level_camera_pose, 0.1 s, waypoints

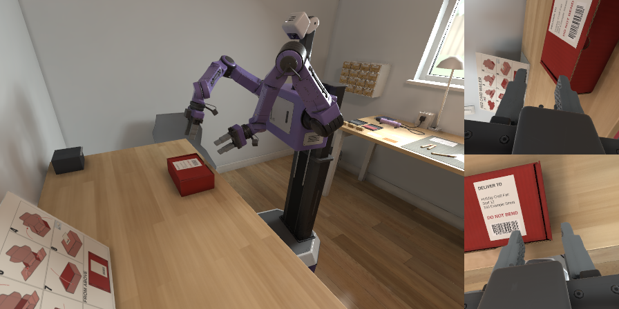R -183 401 977, -27 95 -15, -47 0 88, 47. L -42 421 896, -82 36 -44, 32 93 17, 37. Base. Camera 579, 2 45 89, 100 -3 0
R454600494473595485453500588047 L489605474418536456532593517037 B500500500

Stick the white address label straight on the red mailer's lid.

done
